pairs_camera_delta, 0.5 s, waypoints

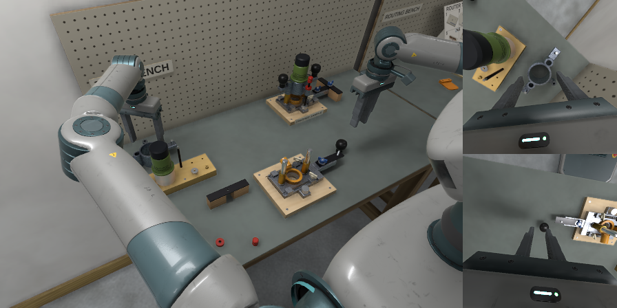R 412 -108 969, 0 70 71, -88 34 -34, 31. L -275 -44 979, 0 70 72, -97 -18 17, 89. Base. Camera 761, 0 -70 -71

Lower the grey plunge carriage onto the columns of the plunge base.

R: position x=-1 y=+0 z=-1 | L: position x=+1 y=+33 z=+34 rotation rx=-0.4 ry=-0.2 rz=+0.3 | base forward=+0 left=+0 turn_left=+0.0
